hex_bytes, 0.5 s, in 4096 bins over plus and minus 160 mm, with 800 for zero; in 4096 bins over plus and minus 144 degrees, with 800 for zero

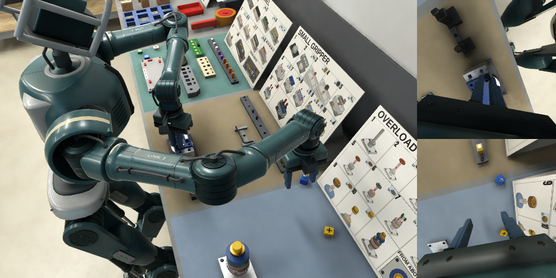R 197 830 681, 0 100 -1, 97 0 26, 63. L -162 847 872, 0 100 0, -91 0 41, 13. Base. Camera 938, -5 69 72, 100 7 0

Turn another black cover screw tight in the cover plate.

8008008008008008006E28098038077FC801478E2A800800800
